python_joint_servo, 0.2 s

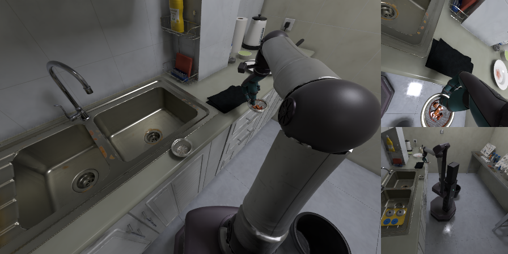R joints 11 18 0 75 0 73 -36, 530 -95 942, -34 -29 -89, 84 33 -43, 0, tips 13 39 125, 19 49 122, 4 51 123, -10 40 66, -21 39 59. Torso joints 451. Base. Head 2 48. Camera 20 156 1335, 67 2 -74, 4 -100 0
arm.servo_j([0.194, 0.316, 0.008, 1.312, 0.007, 1.277, -0.636])
arm.gripper.move(0.000)
arm.move_thumb(0.013, 0.039, 0.125)
arm.move_index(0.019, 0.049, 0.122)
arm.move_middle(0.004, 0.051, 0.123)
arm.move_ring(-0.010, 0.040, 0.066)
arm.move_little(-0.021, 0.039, 0.059)
torso.move(0.451)
base.move(0.000, 0.000, 0.000)
head.move(0.036, 0.839)

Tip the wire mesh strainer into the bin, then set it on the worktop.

arm.servo_j([0.287, 0.405, -0.031, 1.203, 0.002, 1.294, -0.741])
arm.move_thumb(0.019, 0.056, 0.119)
arm.move_index(0.019, 0.040, 0.117)
arm.move_middle(0.004, 0.047, 0.120)
